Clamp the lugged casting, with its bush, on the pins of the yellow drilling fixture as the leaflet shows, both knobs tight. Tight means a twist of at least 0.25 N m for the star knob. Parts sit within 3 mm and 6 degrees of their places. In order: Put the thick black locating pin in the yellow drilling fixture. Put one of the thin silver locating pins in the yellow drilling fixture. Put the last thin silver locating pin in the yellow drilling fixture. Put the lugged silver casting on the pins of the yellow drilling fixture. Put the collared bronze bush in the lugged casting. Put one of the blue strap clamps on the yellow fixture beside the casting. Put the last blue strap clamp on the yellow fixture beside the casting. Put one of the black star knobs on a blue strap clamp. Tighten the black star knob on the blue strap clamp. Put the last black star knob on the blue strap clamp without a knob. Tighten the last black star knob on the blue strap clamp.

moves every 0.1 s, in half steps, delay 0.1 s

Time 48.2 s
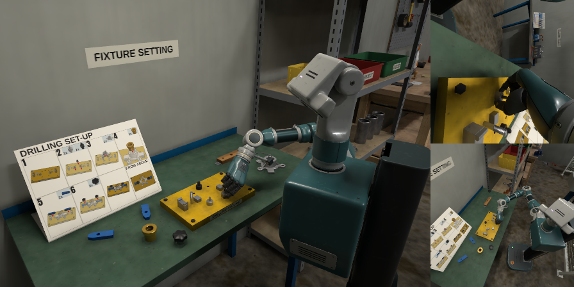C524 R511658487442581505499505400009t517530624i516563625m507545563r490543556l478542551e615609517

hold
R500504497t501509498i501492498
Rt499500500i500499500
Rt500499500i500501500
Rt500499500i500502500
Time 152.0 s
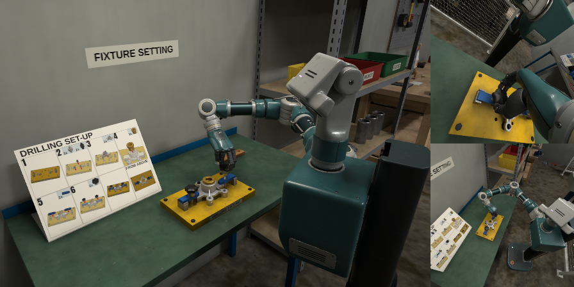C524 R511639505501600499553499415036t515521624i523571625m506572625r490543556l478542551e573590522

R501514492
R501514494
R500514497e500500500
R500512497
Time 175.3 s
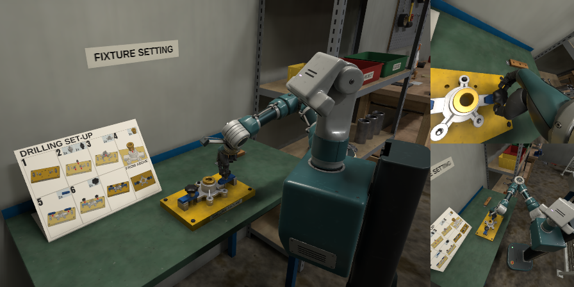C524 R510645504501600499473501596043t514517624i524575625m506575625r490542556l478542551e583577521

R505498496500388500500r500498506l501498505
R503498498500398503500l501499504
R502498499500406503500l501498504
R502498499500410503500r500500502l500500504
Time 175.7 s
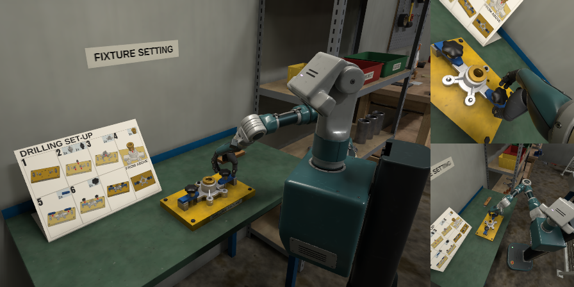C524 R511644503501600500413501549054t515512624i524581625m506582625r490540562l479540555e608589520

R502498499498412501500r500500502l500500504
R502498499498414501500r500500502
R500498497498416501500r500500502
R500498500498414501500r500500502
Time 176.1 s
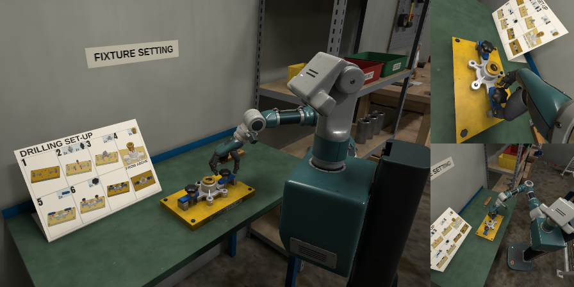C524 R511645504501600501401502488055t515512624i524581625m506582625r490540564l478539559e615594517

R500496500500410503500
R500498497498406501500
R500498497498396501500
R499498498500386500500t500504500i500496500m500496500
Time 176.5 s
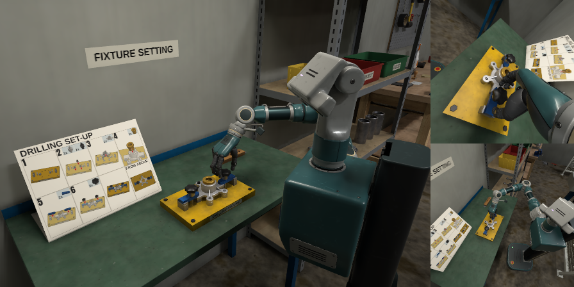C524 R512644504501600501429501430055t515512624i524581625m506582625r490540566l478539560e608592520

R499500498501380502500t500506500i500495500m500495500
R499500498500378500500i500495500m500495500
R499500498500378500500t500504500i500495500m500495500
R499500498502392499500t500504500i500495500m500495500e403490497
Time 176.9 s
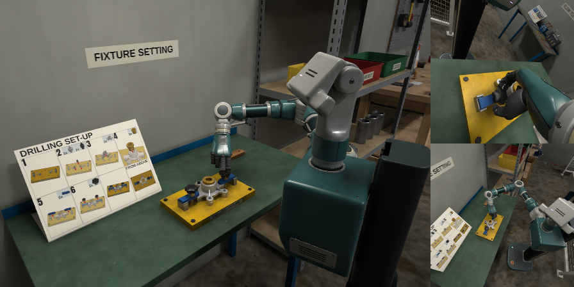C524 R511644505499600500507500400045t515517624i524577625m506577625r490540566l478539560e588590523

R500500497502436499500i500495500m500495500
R502498499502476499500t500503500i500501500m501500500
R503498500502496499500t500499501i500499500m500499500
Rt501505499i499496499m500496499r500500499l500500499
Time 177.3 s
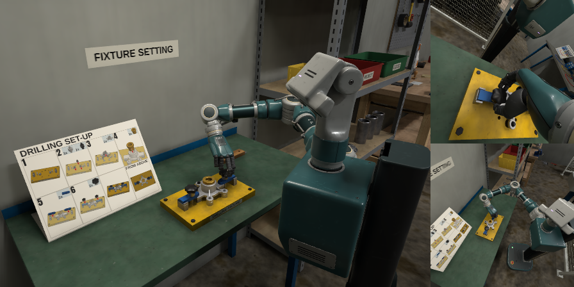C524 R511644504499600499545500411040t515520624i524575626m506575626r490540566l478539560e576589523

R502500499502516499500t501511498i499492499m500492498r500500497l501500497
R502500499502560499500t501515497i499491498m500491497
R503500498500600500500m500491497r500500497e587508503
R503498498501620502500t501514497i499491498m499490497r500500497l501500498
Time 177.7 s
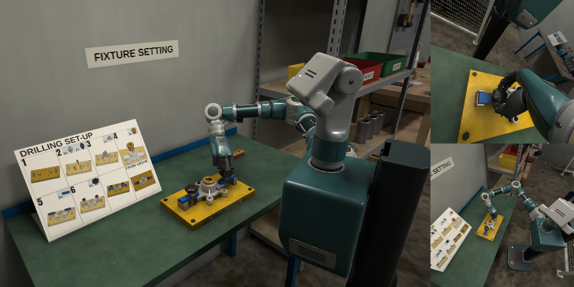C524 R511644504500600500519500402037t515522624i524573625m507574625r490540563l479539557e579590523

R502498496500624500500i499492499l501500498
R500498497500622500500r500500497l500500498
R500498497500618500500m500490498r500500497l500500498
R500498497500608503500e581512478
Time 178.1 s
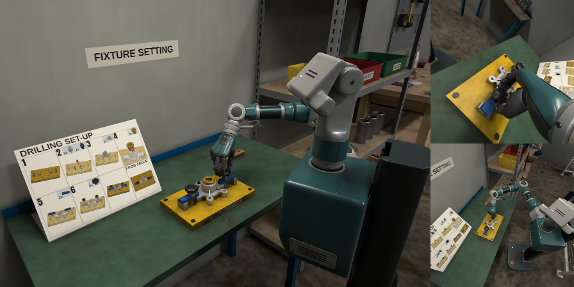C524 R511645504501600501438501421036t514522624i524573625m506574625r490540560l479539555e601593522

R500500497500598503500t502513497r500501498l500501498
R500500497501592502500
R500500497500590500500
R500500497500590500500r499501499l500501499
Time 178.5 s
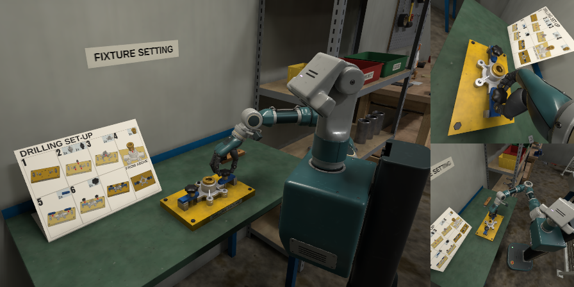C524 R511645504501600500402501480036t515522624i524572625m506574626r490540558l479540553e614595518

R500500497500590500500
R499500496500592500500
R498500497502592499500r500501499l500501499
R498502497502598499500
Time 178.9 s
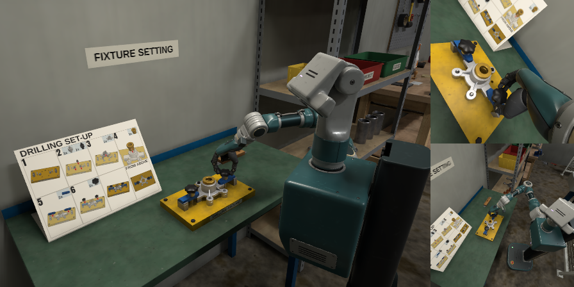C524 R511644503501600499410501543036t515521624i524572625m506574626r490541557l478541552e613594518

R498502497500606500500e400460519
R498502497500614500500t501515497r500502499
R498500497500620497500
R498502497500622497500e368466496
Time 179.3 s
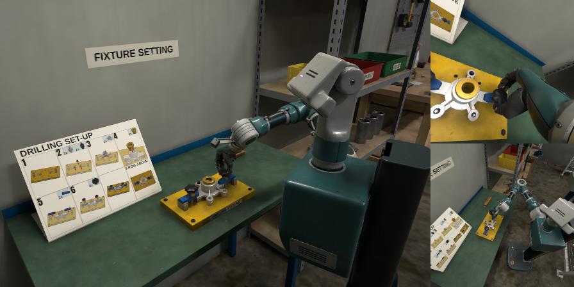C524 R510644504499600499466500594036t515521624i524571625m506573625r490543556l478542551e593587522

R498502497499622498500t502514498i499494499m500493498e383440479
R498500497499586498500t502506499i500498499m500497499e423440477
Rt501500500i500501500m500499500
R500500497500476500500t502498500i500501500m500501500
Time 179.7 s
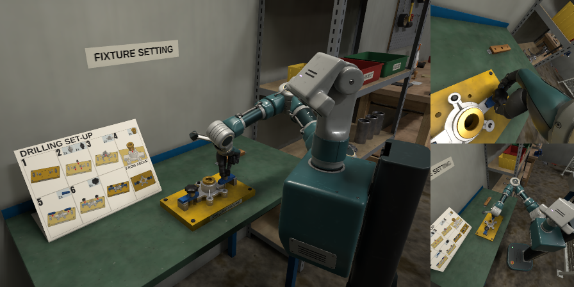C524 R510644504500600500535500594037t513521624i524572625m506574626r490543556l478542551e570577520

R502500496500426500500t502498500i500502500m500501500e560504508
R504500495500398500500t501498500i500502500m500502500
R504498495500390500500t500496500i500504500m500504500
R504498495500388500500t500492500i500508500m500507500r500500503l501498503e630542504
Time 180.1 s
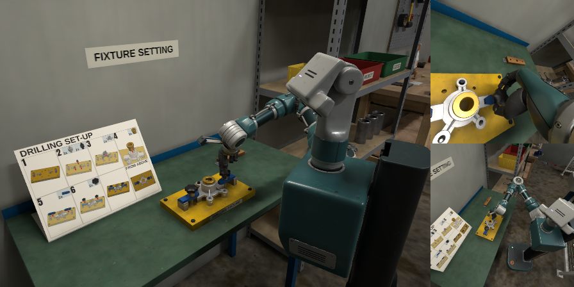C524 R510645504500600500483500599042t515518624i524574625m506576626r490543556l478542551e580578521

R502498496500386500500t500494500r500499504l500499503
R502498496500390500500t500497500r500497507l501498505
R502498496500398503500r500498504l500499503
R500498497500404503500
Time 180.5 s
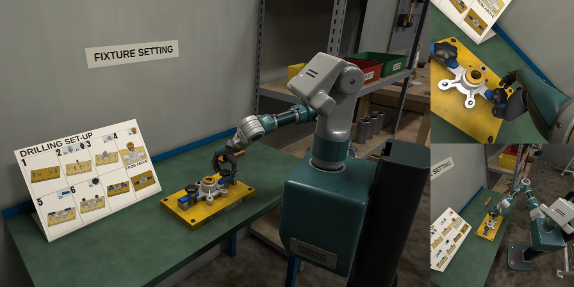C524 R511645503502600500418501557055t515512624i524581625m506582626r490541561l478540555e605587520

R502498499500410503500r500500502l500500502
R502498499497414502500
R502496499497416502500r500500502
R500496500500418503500r500500502l500500502
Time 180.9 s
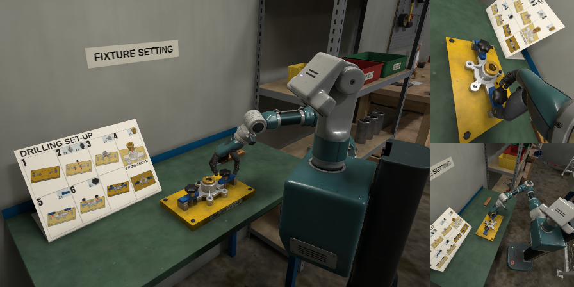C524 R511645503501600500400501496055t515512624i524582625m506582626r490541564l478540558e615594517

R500498500500416503500
R500498500498408501500
R499498498500398500500r500499501l501499501
R499498498501392502500
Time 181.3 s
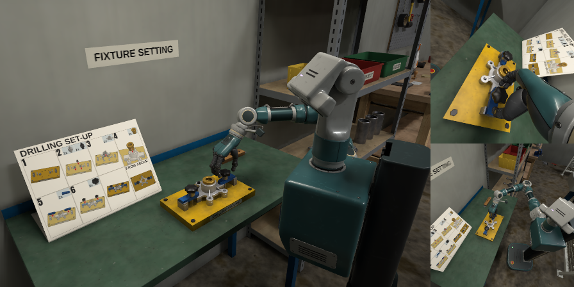C524 R512645504501600500422501438055t515512624i524582625m506582626r490541565l478540559e610593519

R499498498500388500500t500502500i500498500m500498499
R500498497500388500500t500505500i500495500m500495499
R500500497500386500500t500505500i500495500m500495500e396490507
R499500498502386499500t500505500i500495500m500496500
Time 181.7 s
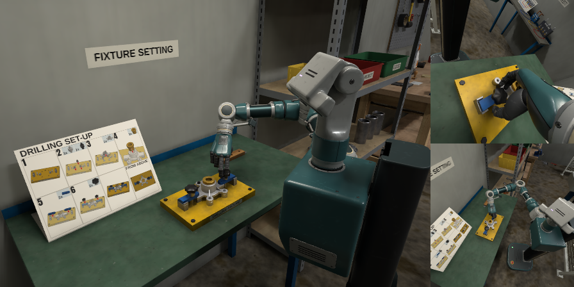C524 R511645504499600500491500400049t515515624i524578625m506579625r490540566l479539560e592590523

R499500498502390499500t500504500i500495500m500496500e406486494
R499500498502424499500t500504500i500495500m500495500
R502498499502466499500t500503500i500495500
Rt500503500i499500500m500496500
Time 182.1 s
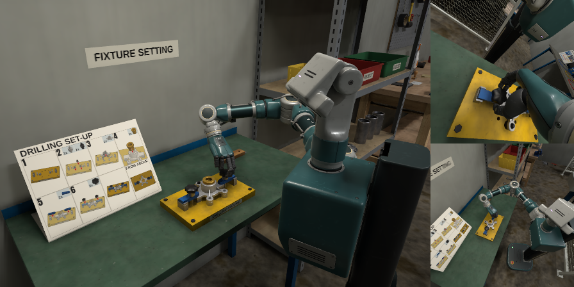C524 R511645504500600499552500415040t515519624i524575626m506574625r490540566l479539560e574588522

Rt500499500i500499500m500499500
R500500500503504500500t501507499i500496499m500497499r500500499l500501499
R502500499503536500500t502518496i499490498m500492497r500500497l500500498
R503500500502576499500t503529492i498484496m500486495l501500497
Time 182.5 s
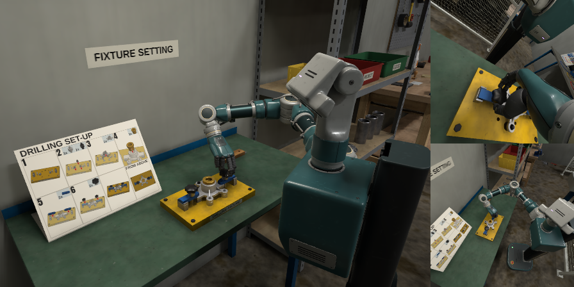C524 R511645504499600500551500414038t515521624i524574625m506573625r490540566l479539559e573588522

R504500499500600500500t503532490i498482496m500484495r500500497l501500497e585508504
R503498498500606500500t504532490i498481496m500483495r500500497
R503498498500608500500m500482494r500500497l500500497
R503500498500608500500t507532489r500500497
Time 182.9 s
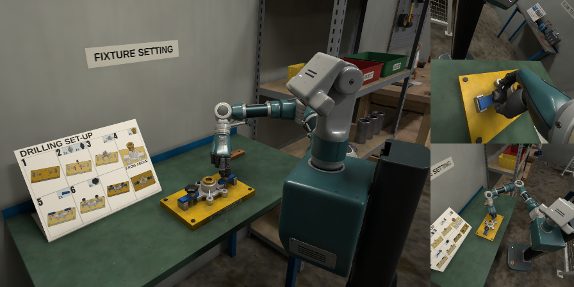C524 R511645504500600500484500401035t512522624i524572626m506573625r490540562l479539556e588590523

R503500498500608500500r500500497l500500498e597512483
R502500496500608500500r500501497l500501498
R502500496500602500500
R502500496500594500500
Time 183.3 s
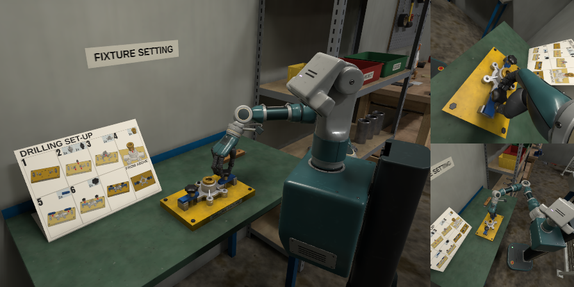C524 R511645504501600500420501440035t514523624i524573626m507573625r490540558l479540553e607592520

R501500494500590500500i497481495r499501499l500501499
R501500494501588502500
R501500494501586502500
R499500496500578500500t506531489m499483494r500501499l500501499
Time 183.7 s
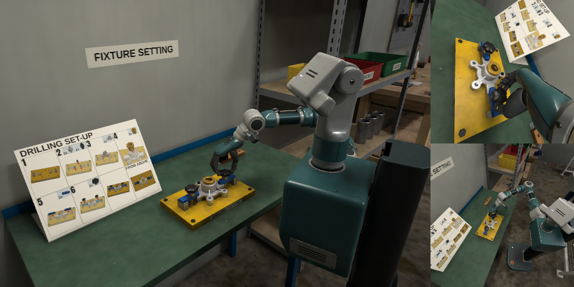C524 R511645504501600500400501499035t514523624i524573626m507573625r490541557l478541552e615595517

R499500496500570500500
R499500496500564500500e470480507
R498500497500562500500
R498500497502562499500
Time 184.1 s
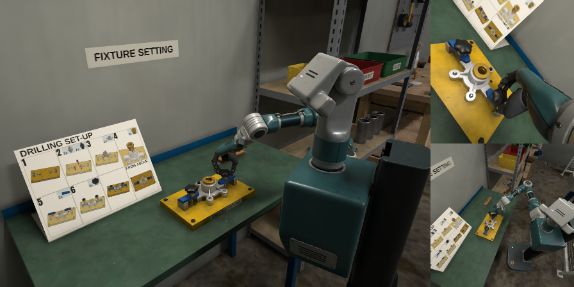C524 R511645504500600499412501547035t513522624i524572626m506573625r490542556l478542551e612593519

R498500497502564499500t509532489i498483495r500501499
R498500497500564500500
R499500498500562500500t513533489
R499500498500562500500
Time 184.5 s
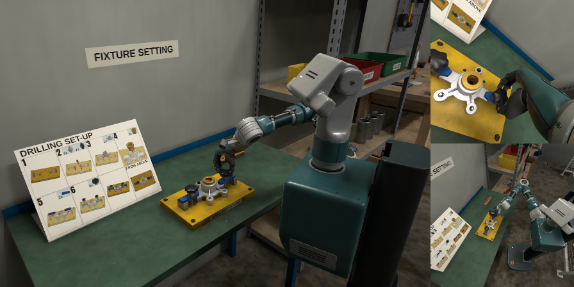C524 R510645503500600499440500580034t508522623i525570625m507573625r490543556l478542551e601588521

R499500498502562499500t516533489i496485496
R500500497502544499500t518534489m498482494
R500500497t521534488
hold
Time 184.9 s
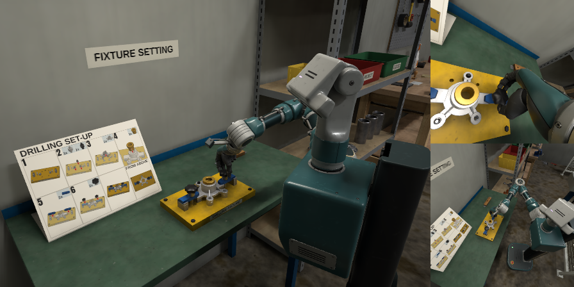C524 R510645504500600500470500595034t505522623i525570625m507573625r490543556l478542551e588585522

Rt523534488
Rt524534488
hold
Rt514520496i498491498m499490497
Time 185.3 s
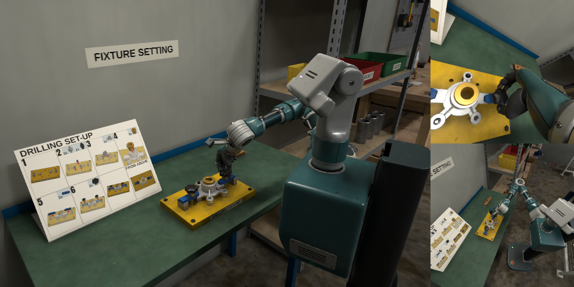C524 R510645504500600500469500595034t507522623i525570625m506573625r490543556l478542551e588585522

Rt500502500i500499500m500499500
Rt499499500i500501500m500501500
Rt500499500i500502500m500502500
Rt501499500i500502500m500502500
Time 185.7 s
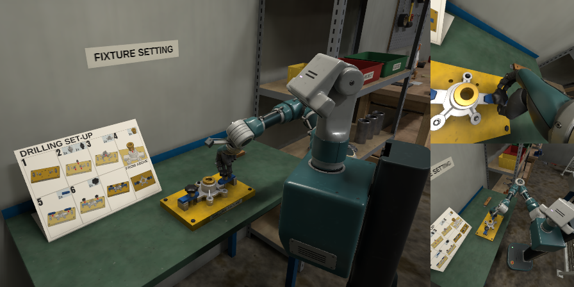C524 R510645504500600500470500596038t504520623i525571625m506574625r490543556l478542551e588585522

Rt501498500i500502500m500502500
Rt505491500i499508500m500507500r500498502l500499501
Rt508488501i499511500m500510500r500498506l500500503
Rt507491501i499509500m500507500r500499505l500499504
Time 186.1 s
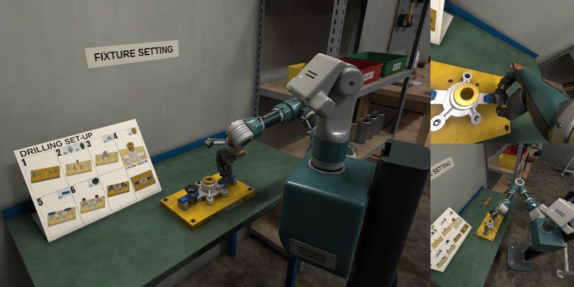C524 R510645504500600500471500596048t507515623i525577625m507580626r490541557l478541552e587585522

Rt505497501m500502500r500499503l501497504
Rr500500505l501498505
Rt502501500
R500498497
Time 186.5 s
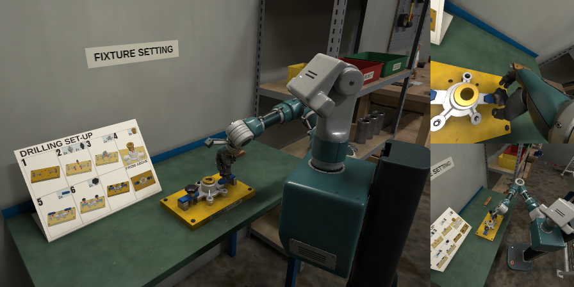C524 R510645504500600500471500596059t514509625i524584625m507584626r490540563l479539557e587585522

Rr500500502l500500502
R500494497e504492499
R500486497
R499470496
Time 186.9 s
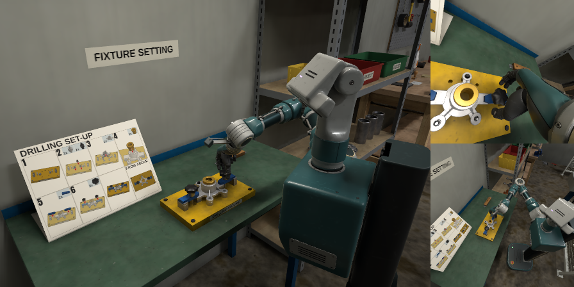C524 R510644504500600500471500596059t515510624i524584625m507584626r490540566l478539560e587584522

R502450496500498500500
R504434492502492493500t500495500i499505500m500505500
R509424486510480483500t500490500i499511500m500511500
R513424478517468475500
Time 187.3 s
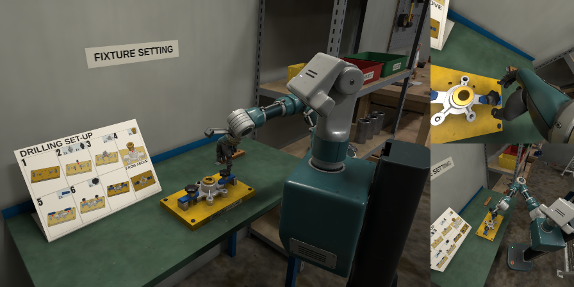C524 R511633503503600501467500595064t515507624i524586625m507586626r490540566l478539560e588580521

R517430473517460470500e493456488
R520438473519458469500e494456485
R518442474519458469500e494460485
R518452477517464473500e497456480
